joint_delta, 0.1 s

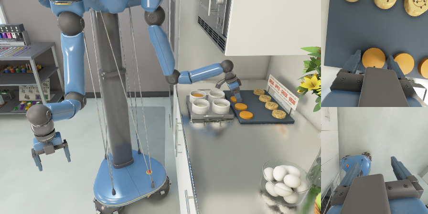R joints 29 15 102 1 -117 -29, 474 -426 45, 0 0 -100, 0 -100 0, 94. L joints 53 11 101 -3 -88 9, 387 630 30, 19 36 -91, 89 -45 0, 78. Torso joints 750. Base. Camera 1266 -356 680, -77 40 -50, 46 89 -1

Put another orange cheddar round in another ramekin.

L500500500500500500486 B500500500
